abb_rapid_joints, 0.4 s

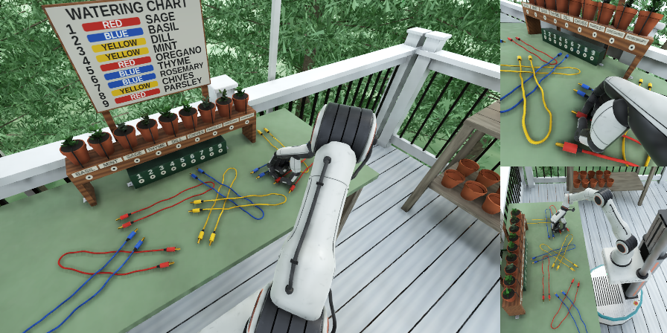R joints 55 44 86 24 79 -112, 504 -350 -2, -11 38 -92, 96 29 0, 0, tips 25 51 154, 26 82 157, 9 62 106, -14 57 94, -30 56 85. Torso joints 471. Base. Head -33 44. Camera 10 110 721, 61 -39 -69, -54 -84 0
MoveAbsJ [55.1,44.2,86.3,24.3,78.8,-112.3], vmax, fine, tool0;
g_MoveTo 0.0;
Set_thumb [24.9,50.7,154.3];
Set_index [25.7,82.2,156.6];
Set_middle [8.8,61.6,105.5];
Set_ring [-14.2,57.0,93.7];
Set_little [-30.2,55.6,84.5];
Set_torso [470.6];
Set_base [0.0,0.0,0.0];
Set_head [-32.7,43.9];

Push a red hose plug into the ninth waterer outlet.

MoveAbsJ [55.2,44.3,86.4,24.3,78.9,-112.4], vmax, fine, tool0;
Set_thumb [24.8,53.3,153.6];
Set_index [25.8,78.8,154.8];
Set_middle [8.9,61.4,97.0];
Set_ring [-14.1,56.8,86.5];
Set_little [-29.2,56.7,77.4];
